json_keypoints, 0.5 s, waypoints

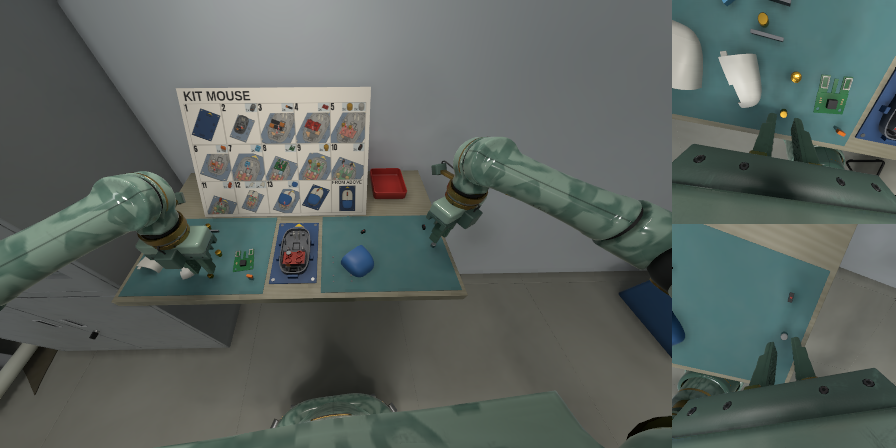R 461 -291 52, 0 0 -100, 42 -91 0, 22. L 433 257 45, 1 0 -100, -9 -100 0, 22. Base. Head -6 51. Camera 166 -8 487, 63 -7 -77, -11 -99 0
{"right": {"points": [460.7, -291.5, 171.6, 452.2, -272.6, 51.5, 469.9, -310.4, 51.6]}, "left": {"points": [432.4, 258.0, 165.0, 431.2, 236.3, 45.1, 434.9, 278.5, 44.9]}, "base": [0.0, 0.0, 0.000], "head": [-0.106, 0.885]}

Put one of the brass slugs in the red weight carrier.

{"right": {"points": [460.8, -291.6, 171.5, 452.2, -272.6, 51.4, 469.9, -310.5, 51.5]}, "left": {"points": [433.1, 258.6, 139.8, 431.8, 236.9, 19.9, 435.5, 279.2, 19.7]}}
